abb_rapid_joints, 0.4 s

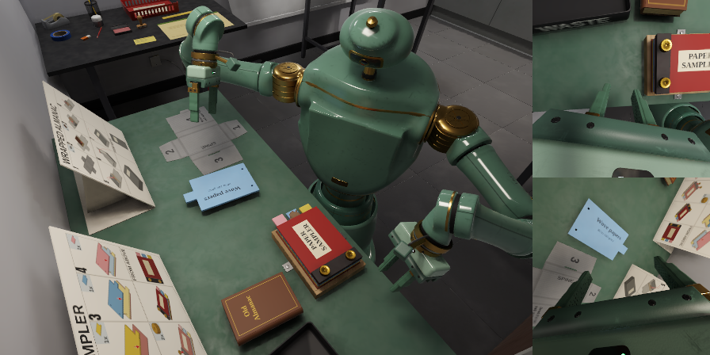R joints 101 80 -37 126 -126 140 -110, 395 -352 266, 41 12 -91, 87 24 42, 110. L joints 85 50 -49 113 -142 125 -33, 530 222 126, 25 -21 -95, -71 -70 -3, 38. Torso joints 212. Base. Camera 926 138 773, -59 -33 -74, -49 87 0
T_ROB_R: MoveAbsJ [101.4,80.0,-36.5,125.9,-126.4,140.5,-110.1], vmax, fine, tool0;
T_ROB_R: g_MoveTo 110.0;
T_ROB_L: MoveAbsJ [84.6,49.7,-48.6,112.8,-141.6,125.3,-33.3], vmax, fine, tool0;
T_ROB_L: g_MoveTo 37.9;
Set_torso [212.1];
Set_base [0.0,0.0,0.0];

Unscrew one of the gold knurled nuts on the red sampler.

T_ROB_R: MoveAbsJ [101.6,79.9,-36.8,126.1,-127.0,140.8,-110.3], vmax, fine, tool0;
T_ROB_L: MoveAbsJ [97.6,38.1,-66.4,108.2,-140.6,133.0,-15.5], vmax, fine, tool0;
Set_base [-0.1,0.0,0.0];
